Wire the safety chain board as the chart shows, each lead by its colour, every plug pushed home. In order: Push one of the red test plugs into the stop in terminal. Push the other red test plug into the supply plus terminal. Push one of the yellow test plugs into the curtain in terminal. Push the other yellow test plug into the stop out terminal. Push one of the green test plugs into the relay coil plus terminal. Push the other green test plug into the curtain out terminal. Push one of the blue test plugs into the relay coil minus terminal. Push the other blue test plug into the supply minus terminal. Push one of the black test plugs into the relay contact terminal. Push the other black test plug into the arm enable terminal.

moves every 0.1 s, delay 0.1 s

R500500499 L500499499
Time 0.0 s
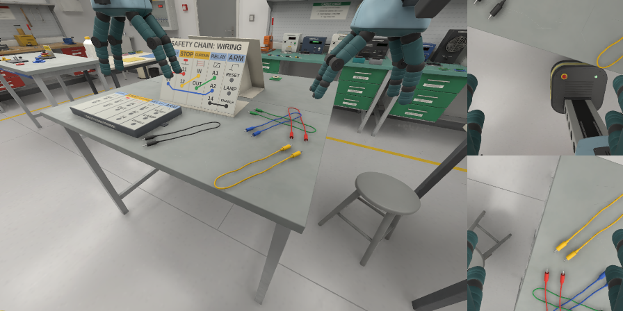C539 R553522326500600500402500521112t519434631i519566631m481566631r481434631e570497257 L454516344500600500598500479112t519566631i519434631m481434631r481566631e427498283 E512538

R500499499
R500496499e500497502 L500496498e501497501
R500492498e500493501 L501492498e501493501
R501487498e500488501 L501487498e501487501
R501483498e500483501 L500482498e501483501
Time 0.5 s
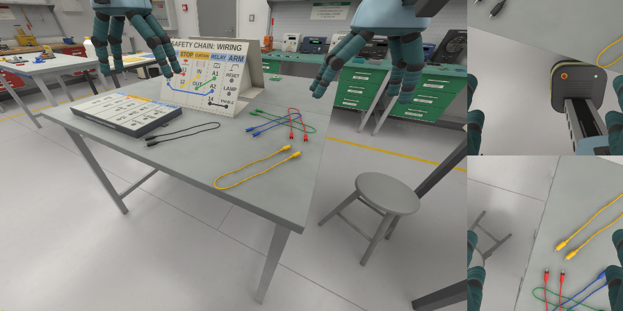C539 R553522326500600500402500521112t519434631i519566631m481566631r481434631e570497257 L454516344500600500598500479112t519566631i519434631m481434631r481566631e427498283 E512538

R501478499e500479501 L500478499e501478501
R500474499e499475502 L500474499e501475502
R500469499e498474503 L500470499e503473502
R500466498e496474504 L500465499e507472502
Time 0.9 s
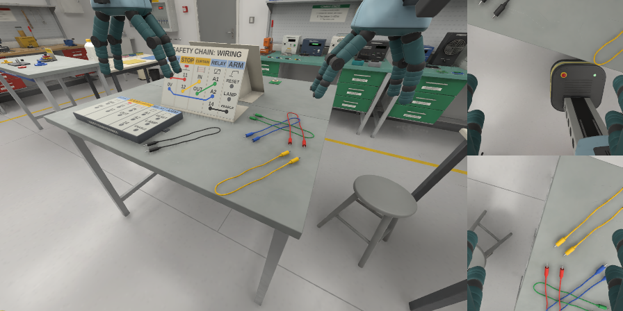C539 R553522326500600500402500521112t519434631i519566631m481566631r481434631e570497257 L454516344500600500598500479112t519566631i519434631m481434631r481566631e427498283 E512538

R500466498e497474504 L501466499e507471502
R500469498e498473503 L501469498e504472502
R500472499e499473502 L501471498e501473502
R500471499e499473502 L500471498e502472501
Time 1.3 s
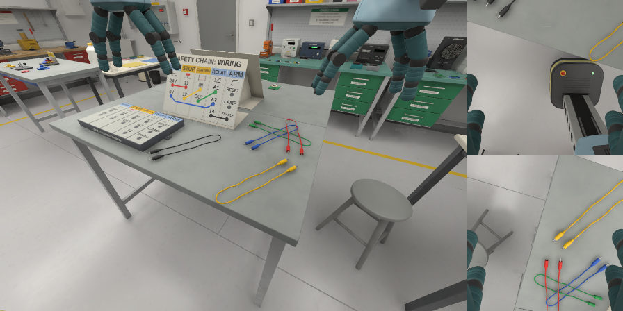C539 R553520326500600500402500521112t519434631i519566631m481566631r481434631e569497258 L454515344500600500598500479112t519566631i519434631m481434631r481566631e428498283 E512538

R500472499e500473501 L500472499e501473502
R501472499e500473501 L500471499e501473502
R501471499e500472501 L500471499e501472501
R501470498e499472502 L500470498e502471501
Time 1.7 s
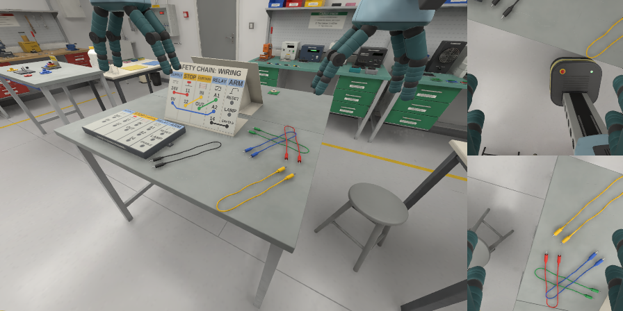C539 R553520326500600500402500521112t519434631i519566631m481566631r481434631e569497258 L454515344500600500598500479112t519566631i519434631m481434631r481566631e428498283 E512538

R500471498e499473501 L501471498e501472501
R500471498e499473502 L501471498e503472501
R500472499e499473502 L500472499e502473502
R500473499e500473502 L500472499e500473502
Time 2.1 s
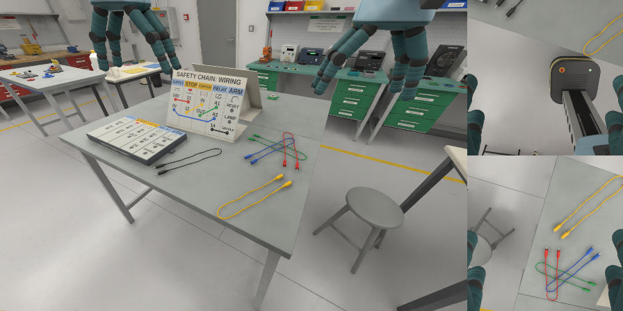C539 R553520326500600500402500521112t519434631i519566631m481566631r481434631e569497258 L454515344500600500598500479112t519566631i519434631m481434631r481566631e429498283 E512538

R501472499e500473502 L500471499e501472502
R501472498e500472501 L500471498e500473502
R501470498e499473502 L501470498e502472501
R500471498e499473501 L501471498e501473502
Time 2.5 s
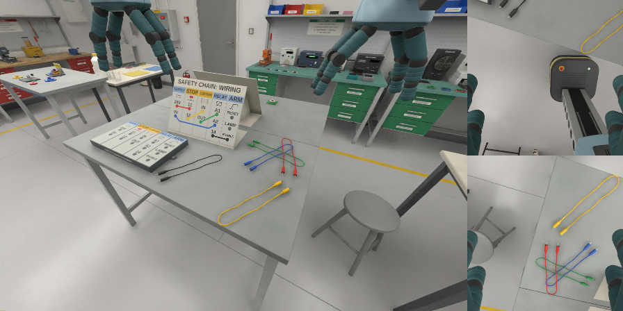C539 R553520326500600500402500521112t519434631i519566631m481566631r481434631e569497258 L454515344500600500598500479112t519566631i519434631m481434631r481566631e429498283 E512538

R500471498e499473502 L501471498e502472501
R500472498e500473501 L500472498e500473502
R500472498e500473502 L500472498e501473502
R500471498e499473502 L500471498e502473501
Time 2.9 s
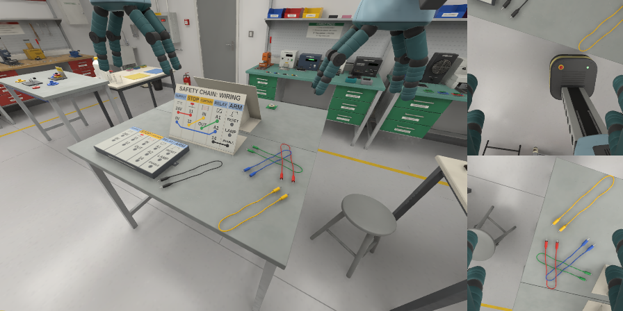C539 R553520326500600500402500521112t519434631i519566631m481566631r481434631e569497258 L454515344500600500598500479112t519566631i519434631m481434631r481566631e429498283 E512538

R500471499e499474502 L500471499e503473501
R501472499e499473502 L500471499e502473502
R501473499e500473502 L501472499e500473502
R501472498e500472501 L501472498e500473502
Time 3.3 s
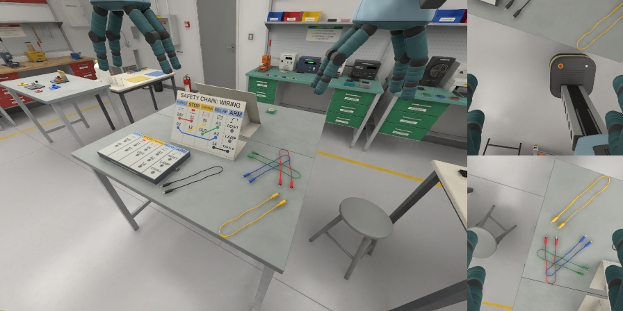C539 R553520326500600500402500521112t519434631i519566631m481566631r481434631e569497258 L454515344500600500598500479112t519566631i519434631m481434631r481566631e429498283 E512538

R500471498e499473501 L500472498e501473502
R500472498e499473502 L500472498e501473502
R500472498e499473502 L500472498e501473502
R500472498e500473502 L500472498e501473502
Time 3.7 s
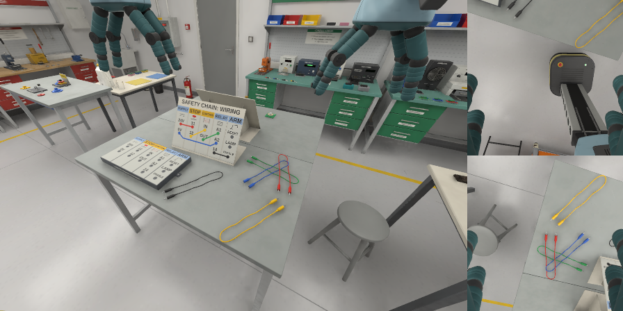C539 R553520326500600500402500521112t519434631i519566631m481566631r481434631e569497257 L454515344500600500598500479112t519566631i519434631m481434631r481566631e428498283 E512538

R500472498e500473502 L500472498e501473502
R501473498e500473501 L501473498e500474502
R501477498e502473500 L501476498e498474501
R501481498e503476500 L500480498e497477501
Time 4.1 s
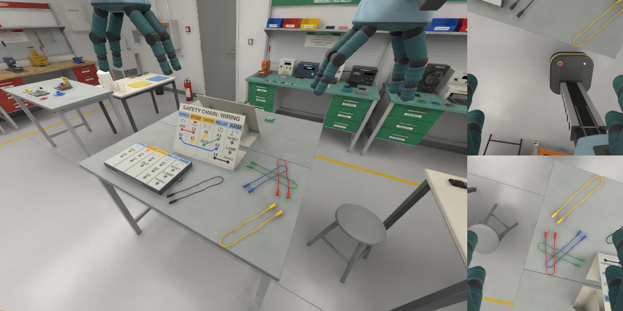C539 R553520326500600500402500521112t519434631i519566631m481566631r481434631e569497257 L454515344500600500598500479112t519566631i519434631m481434631r481566631e428498283 E512538

R500485498e502482500 L500485498e498482501
R500490498e500489501 L500490498e500489501
hold
hold
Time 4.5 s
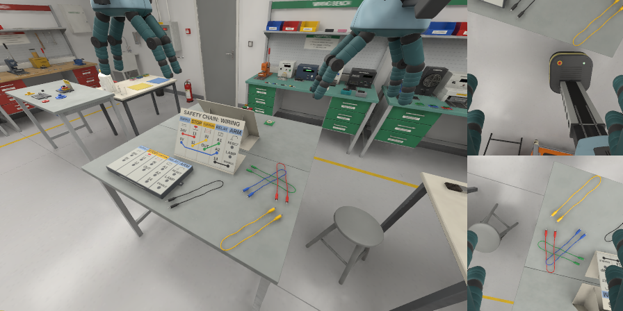C539 R553522326500600500402500521112t519434631i519566631m481566631r481434631e570497257 L454517344500600500598500479112t519566631i519434631m481434631r481566631e427498282 E512538

hold
hold
E490513
E472535
E456554
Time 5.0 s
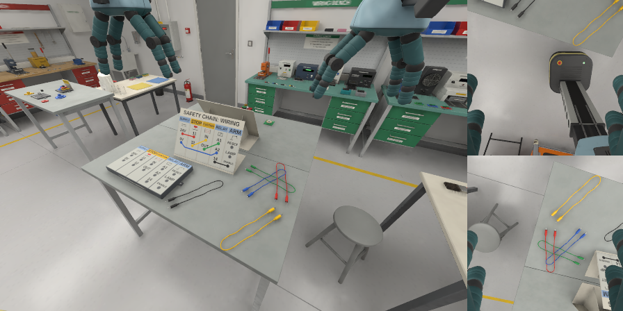C539 R552522326500600500402500520112t519434631i519566631m481566631r481434631e570497257 L453516344500600500598500480112t519566631i519434631m481434631r481566631e426498282 E511539

E455556
E469539
hold
hold
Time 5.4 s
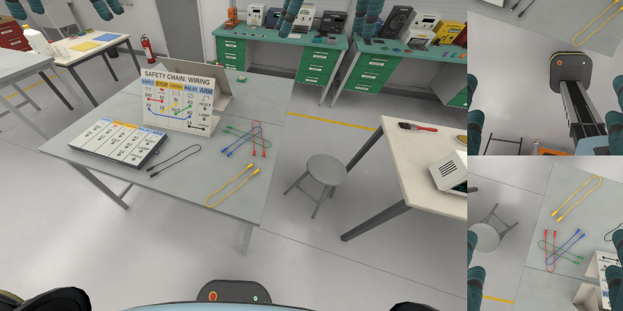C552 R535517337500600500400500503112t519434631i519566631m481566631r481434631e564492272 L434512337500600500600500497112t519566631i519434631m481434631r481566631e418494272 E501551

hold
hold
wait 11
R505504497500494500500t500507500i500493500m500493500r500507500
R509511495500487500500t500512500i500488500m500488500r500512500e520504501
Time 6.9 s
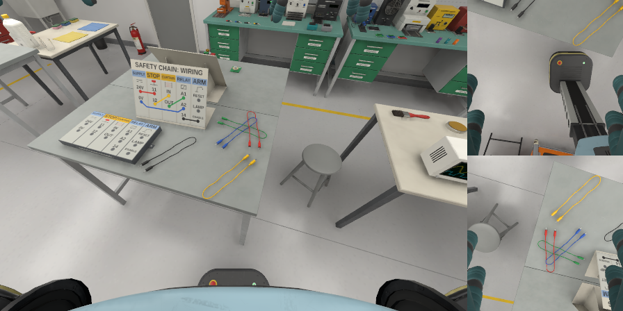C553 R533517338500600500400500501112t519434631i519566631m481566631r481434631e563492274 L432511336500600500600500499112t519566631i519434631m481434631r481566631e417493270 E500553

R512524495500477500500t500512500e534509504
R513536497500468500500t500511499i500489499m500489499r500511499e539513506
R512545500501462501500t500511500i500489500m500489500r500511500
R510550502502460501500t500511494i500489497m500489497r500511497
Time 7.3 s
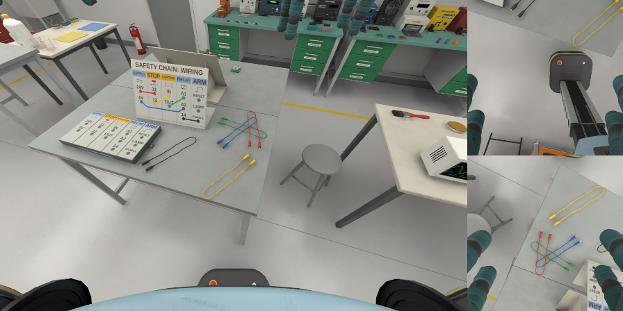C553 R536524337500600500402500480090t519447631i519554631m481554631r481446631e572494274 L432511336501600500600499499112t519566631i519434631m481434631r481566631e418493271 E500553

R509553503502459502500t500513488i500488491m500488491r500512491
R509554503502459502500t500517483i500486486m500486486r500514486
R510554504502459503500t500514485i500484483m500484483r500516483
R511554504502459503500t500509490i500487486m500487486r500513486
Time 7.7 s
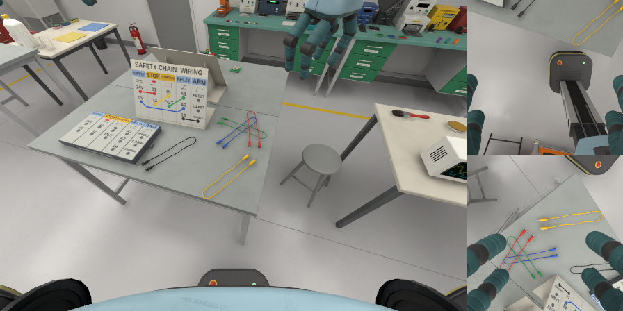C553 R539541339499600501421500438059t519464621i519539625m481539625r481461625e583499276 L432511336500600500600500499112t519566631i519434631m481434631r481566631e417493270 E500553

R513554505502459504500i500494493m500494493r500506493
R514554505502459504500i500497496m500497496r500503496e524526508
R516554505502459504500t500502499i500498499m500498499r500502499e522527507
R516554505502459504500t500504498i500493497m500493497r500507497e519528508
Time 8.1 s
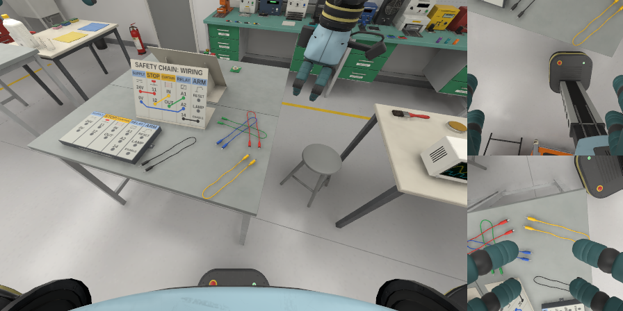C553 R542559341494600502458499409038t519473611i519528612m481528612r481472612e592508279 L432511336500600500600500499112t519566631i519434631m481434631r481566631e417493270 E500553

R517554505501459504500t500501499i500498499m500498499r500502499e517530509
R519554505501459503500t500499500i500500499m500500499r500500499e514530510
R521555505500459503500e512530509
R523555505500459502500i500502500m500502500r500498500
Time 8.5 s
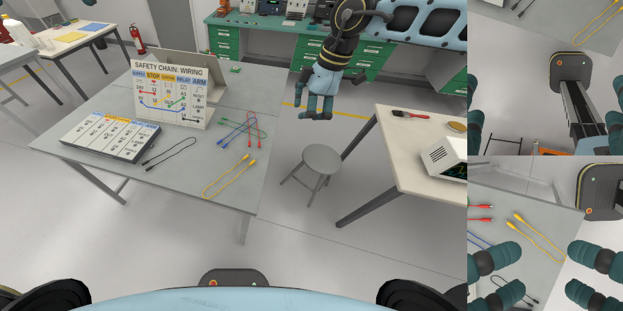C553 R548577343489599499503499400033t519475610i519524611m481524611r481476611e598517281 L432511336500600500600500499112t519566631i519434631m481434631r481566631e417493270 E500553

R525555505500459502500t500499501
R527555505500459501500
R529556504501459500500
R531556504502459500500
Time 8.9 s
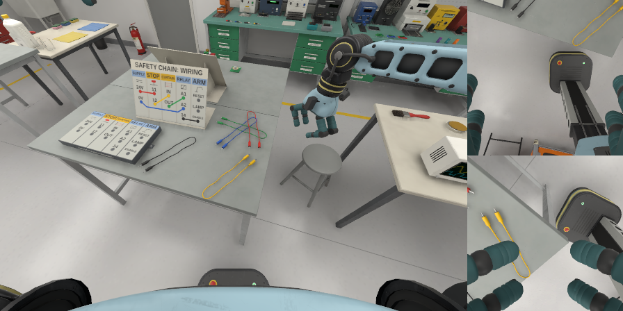C553 R556595345489599493548499412036t519474611i519526611m481526611r481474611e601527284 L432511336500600500600500499112t519566631i519434631m481434631r481566631e417493270 E500553

R534557504502459499500
R537557503503459499500
R540557503504459498500e503525503
R542557502506459498500e506527500
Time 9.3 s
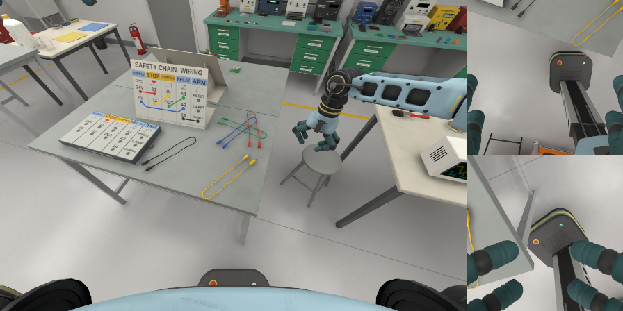C553 R567614347493599490582500443037t519473611i519526611m481526611r481474611e602536286 L432511336500600500600500499112t519566631i519434631m481434631r481566631e417493270 E500553

R545556501507459498500e510530495
R545555500507460498500
R541549499507463499500
R535542499506468500500
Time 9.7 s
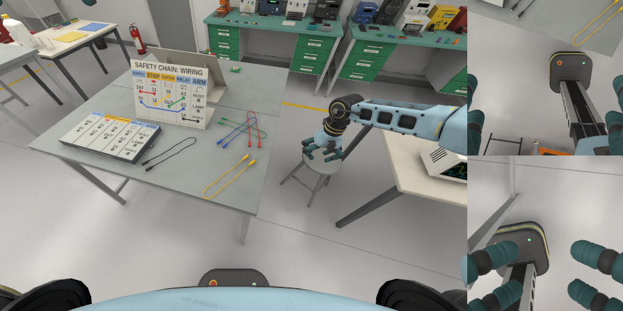C553 R581632347499600493599500486037t519473611i519526611m481526611r481474611e605546285 L432511336500600500600500499112t519566631i519434631m481434631r481566631e417493270 E500553

R524532499505476500500
R515524499504484500500
R507514499
hold
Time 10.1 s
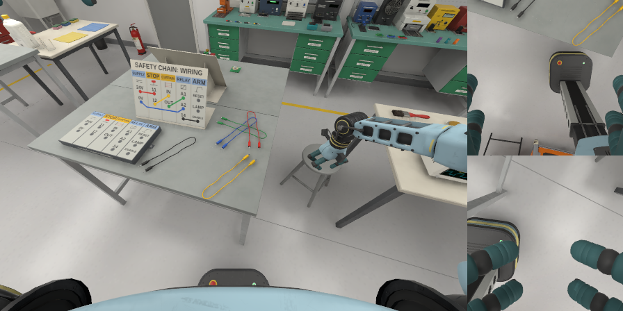C553 R590645347500600498599500516037t519473611i519526611m481526611r481474611e606552283 L432511336500600500600500499112t519566631i519434631m481434631r481566631e417493270 E500553

hold
hold
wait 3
R499498498
hold
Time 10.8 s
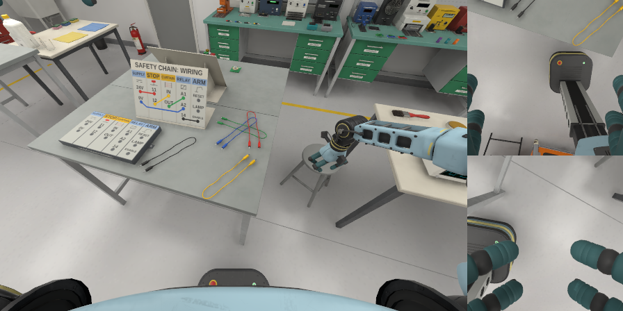C553 R591647348500600500598500519037t519473611i519526611m481526611r481474611e607553283 L432511336500600500600500499112t519566631i519434631m481434631r481566631e417493270 E500553

hold
hold
hold
B501502499
B504506498
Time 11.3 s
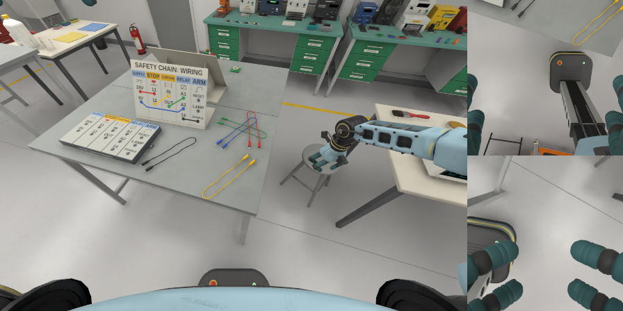C553 R591646347500600500598500519037t519473611i519526611m481526611r481474611e607552283 L432511336500600500600500499112t519566631i519434631m481434631r481566631e417493270 E500553

B509513495
B514520492
B519527489
B523533487
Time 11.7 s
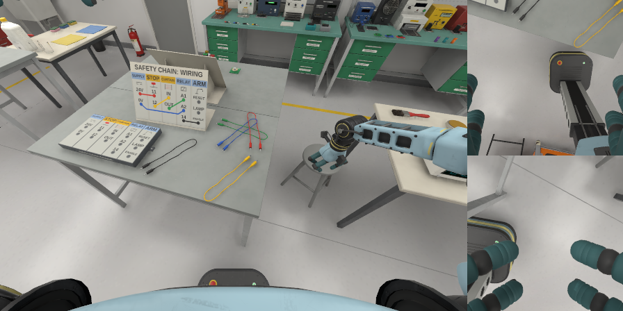C553 R590646348499600500598501519037t519473611i519526611m481526611r481474611e605553284 L431511337500600500600500499112t519566631i519434631m481434631r481566631e416493272 E500553

B527539485
B531543483
B534547481
B536551480
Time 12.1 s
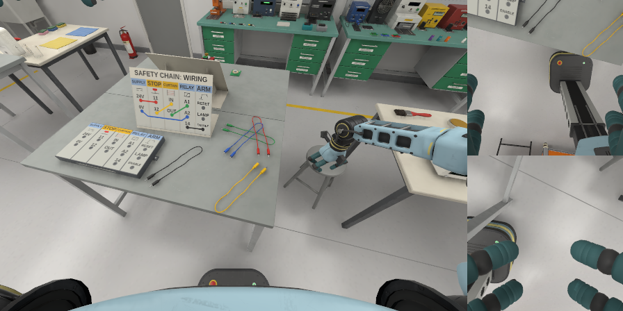C553 R590646348500600500598500519037t519473611i519526611m481526611r481474611e607553284 L432511336500600500600500499112t519566631i519434631m481434631r481566631e417493271 E500553

B538554478
B540555478
B540556478
B540557477
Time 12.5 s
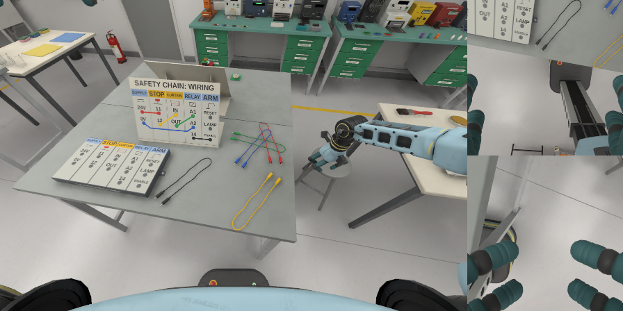C553 R591646348500600500598500519037t519473611i519526611m481526611r481474611e607553283 L432511336500600500600500499112t519566631i519434631m481434631r481566631e417493271 E500553

B540556477
B539554478
B537551480
B534548481
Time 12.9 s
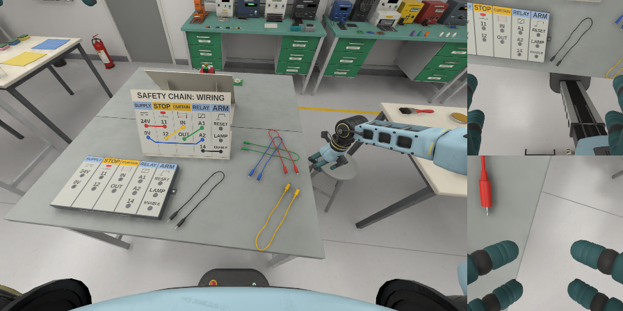C553 R591646347500600500598500519037t519473611i519526611m481526611r481474611e607552283 L432511336500600500600500499112t519566631i519434631m481434631r481566631e417493270 E500553

B531545482
B528540484
B524534486
B520528489
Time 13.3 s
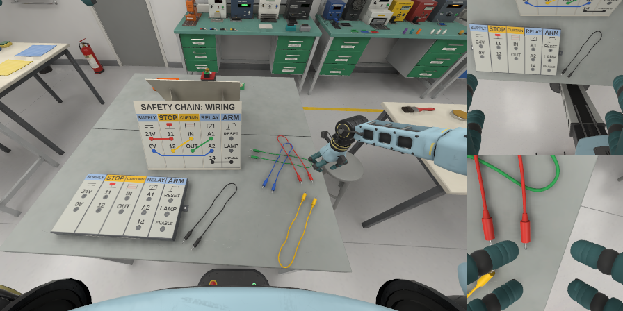C553 R591646347500600500598500519037t519473611i519526611m481526611r481474611e608552282 L432512336501600500600499499112t519566631i519434631m481434631r481566631e418493269 E500553

R502500498500500500500 B516522491
B511516494
B506509497
hold
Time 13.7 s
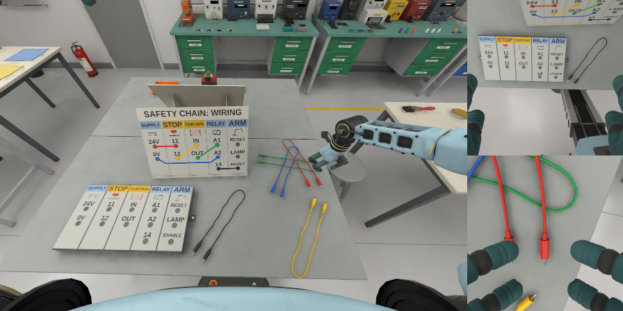C553 R591646347500600499598500519037t519473611i519526611m481526611r481474611e608552282 L432512336501600500600499499112t519566631i519434631m481434631r481566631e418493269 E500553

hold
hold
hold
hold
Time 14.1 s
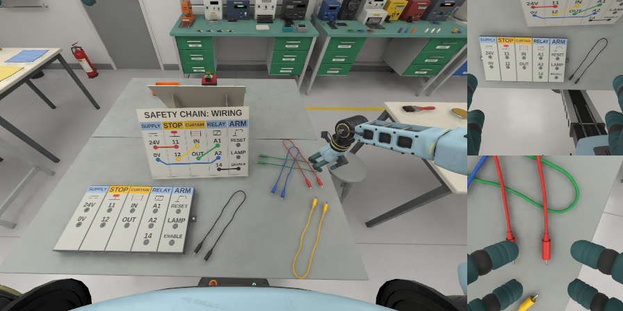C553 R591646347500600500598500519037t519473611i519526611m481526611r481474611e607552283 L432511336500600500600500499112t519566631i519434631m481434631r481566631e417493270 E500553

hold
hold
hold
hold
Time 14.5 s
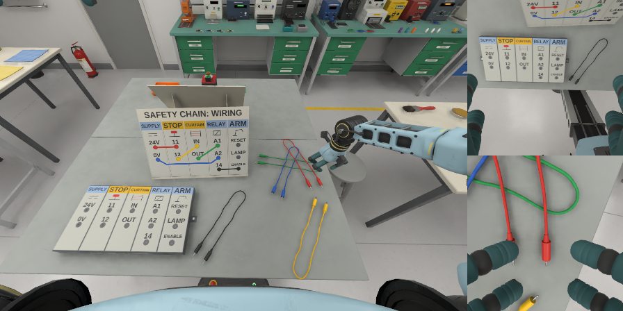C553 R591646347500600499598500519037t519473611i519526611m481526611r481474611e607552283 L432512336500600500600500499112t519566631i519434631m481434631r481566631e417493270 E500553

hold
hold
hold
Re500506500
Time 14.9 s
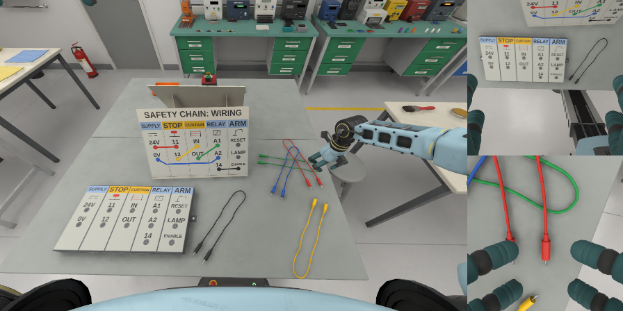C553 R591646347500600500598500519037t519473611i519526611m481526611r481474611e607552283 L432511336500600500600500499112t519566631i519434631m481434631r481566631e417493270 E500553

Re503514495
Re505523491
Re505529489
Re504532488
